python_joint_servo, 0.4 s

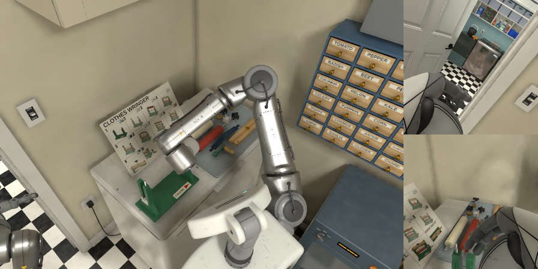R joints 131 48 -104 121 -93 94 -1, 518 -115 283, 55 12 -83, 24 -97 2, 49, tips 13 18 134, 25 83 135, 7 84 136, -11 44 71. L joints 31 52 22 129 52 -93 98, 605 423 376, 62 -65 -44, -69 -72 7, 104, tips 9 10 133, 25 -112 135, 6 -113 135, -11 -113 131. Torso joints 679. Base. Camera -96 234 1124, 55 -41 -73, -59 -81 1
right.servo_j([2.282, 0.833, -1.808, 2.118, -1.631, 1.649, -0.022])
right.gripper.move(0.049)
right.move_thumb(0.013, 0.018, 0.134)
right.move_index(0.025, 0.083, 0.135)
right.move_middle(0.007, 0.084, 0.136)
right.move_ring(-0.011, 0.044, 0.071)
left.servo_j([0.535, 0.900, 0.385, 2.252, 0.899, -1.631, 1.716])
left.gripper.move(0.104)
left.move_thumb(0.009, 0.010, 0.133)
left.move_index(0.025, -0.112, 0.135)
left.move_middle(0.006, -0.113, 0.135)
left.move_ring(-0.011, -0.113, 0.131)
torso.move(0.679)
base.move(0.000, 0.000, 0.000)

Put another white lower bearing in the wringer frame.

right.servo_j([2.257, 1.065, -1.917, 2.156, -1.805, 1.585, -0.198])
right.move_middle(0.007, 0.083, 0.135)
right.move_ring(-0.011, 0.044, 0.070)
left.servo_j([0.533, 0.899, 0.385, 2.252, 0.897, -1.630, 1.715])
torso.move(0.680)
